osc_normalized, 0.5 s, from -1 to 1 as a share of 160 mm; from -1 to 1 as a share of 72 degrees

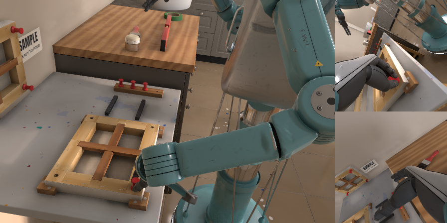R 460 -45 347, 7 87 -49, 86 -30 -41, 96, tips 15 -12 123, 21 106 124, 4 106 125. L 202 493 54, 36 9 -93, -34 94 -4, 5, tips 15 -36 124, 24 -54 125, 6 -57 126. Base. Camera -25 917 579, 31 -78 -54, -90 -43 10

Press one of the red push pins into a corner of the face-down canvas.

[0.000, 0.000, 0.000, 0.000, 0.000, 0.000, -1.00, 0.000, 0.000, 0.000, 0.000, 0.000, 0.000, 0.000, 0.000, 0.000, 0.002, -0.012, 0.046, 0.000, 0.000, 0.000, 1.00, -0.002, -0.026, -0.009, -0.004, 0.009, -0.003, 0.002, 0.010, -0.005, 0.000, 0.000, 0.000]
